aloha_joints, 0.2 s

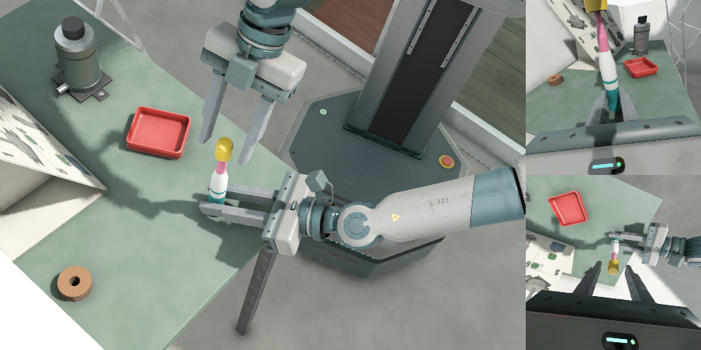R joints 91 49 -80 111 -104 92 -112, 650 -272 198, 34 -4 -94, 13 99 0, 56. L joints 83 0 -122 66 31 22 -124, 653 -281 30, 4 -93 -36, -100 -5 0, 26. Torso joints 654. Camera 1134 -122 933, -53 -9 -84, -37 92 13
[1.444, -0.003, -2.125, 1.145, 0.544, 0.384, -2.165, 0.20, 1.594, 0.848, -1.400, 1.933, -1.822, 1.610, -1.956, 0.44, 0.654]

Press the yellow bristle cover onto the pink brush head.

[1.443, -0.004, -2.126, 1.144, 0.544, 0.385, -2.164, 0.51, 1.594, 0.848, -1.400, 1.933, -1.821, 1.610, -1.956, 0.44, 0.653]
